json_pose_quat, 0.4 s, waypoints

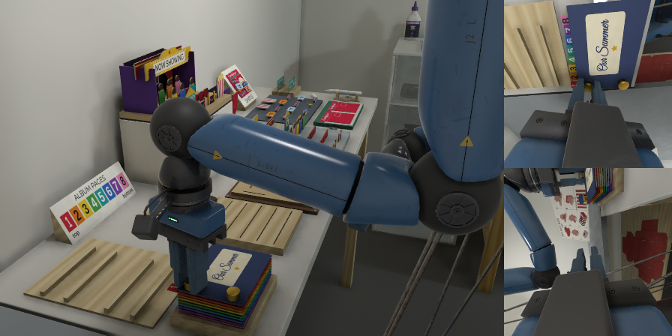R 202 71 109, -3 98 -18, 10 -17 -98, 13. L 349 310 78, 0 0 -100, -100 1 0, 17. Base. Camera -43 731 509, 51 -75 -42, -82 -57 0
{"right": {"position": [0.202, 0.071, 0.109], "rotation": [0.642, -0.765, -0.047, -0.020], "gripper": 0.013}, "left": {"position": [0.349, 0.310, 0.078], "rotation": [0.001, 0.704, -0.710, -0.001], "gripper": 0.017}, "base": [0.000, 0.000, 0.000]}

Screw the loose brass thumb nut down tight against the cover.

{"right": {"position": [0.202, 0.071, 0.110], "rotation": [0.642, -0.765, -0.045, -0.024]}, "left": {"position": [0.349, 0.310, 0.079], "rotation": [0.001, 0.342, -0.940, -0.001], "gripper": 0.010}}
